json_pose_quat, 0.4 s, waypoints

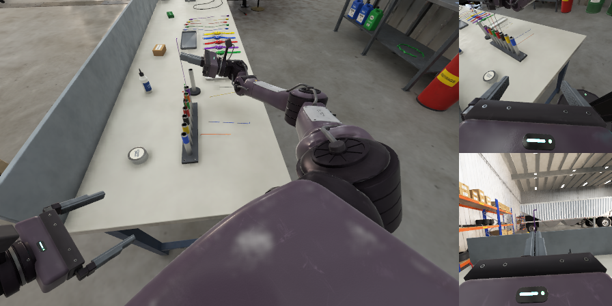R 690 -400 242, 60 73 31, 77 -64 0, 1. L 359 44 168, 12 -82 -56, -97 1 -23, 110. Camera 108 -53 549, 42 -42 -81, -71 -71 0
{"right": {"position": [0.690, -0.400, 0.242], "rotation": [0.345, -0.531, -0.251, -0.732], "gripper": 0.001}, "left": {"position": [0.359, 0.044, 0.168], "rotation": [0.256, 0.582, -0.664, 0.394], "gripper": 0.110}}

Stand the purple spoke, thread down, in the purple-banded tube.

{"right": {"position": [0.690, -0.399, 0.197], "rotation": [0.344, -0.532, -0.251, -0.732], "gripper": 0.000}, "left": {"position": [0.358, 0.044, 0.168], "rotation": [0.256, 0.582, -0.664, 0.395]}}
